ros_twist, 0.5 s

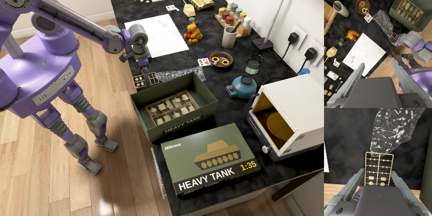R 379 252 772, 0 1 -100, 70 -71 0, 80. L 327 426 1160, 0 0 -100, 0 -100 0, 80. Camera 834 -322 1501, -33 50 -80, 87 48 -5

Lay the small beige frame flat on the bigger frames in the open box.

right_twist: {linear: {x: -0.004, y: 0.003, z: 0.015}, angular: {x: -0.11, y: -0.10, z: 0.00}}
right_gripper: {position: 0.080}
left_twist: {linear: {x: 0.000, y: 0.000, z: 0.000}, angular: {x: 0.00, y: 0.00, z: 0.00}}
left_gripper: {position: 0.080}
